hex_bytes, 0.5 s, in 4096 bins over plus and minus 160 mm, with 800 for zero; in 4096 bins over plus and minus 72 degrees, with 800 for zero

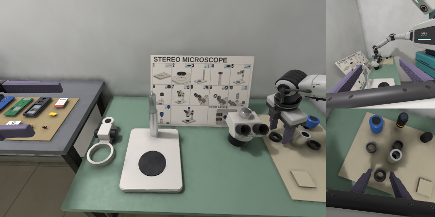R 464 490 404, 34 94 4, 12 0 -99, 62. L -252 212 249, 99 7 11, 11 -1 -99, 128. Base. Camera 1246, 0 66 75, 100 0 0

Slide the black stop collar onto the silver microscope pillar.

7E67FC88C80A7F1804832800800800800800800000800800800
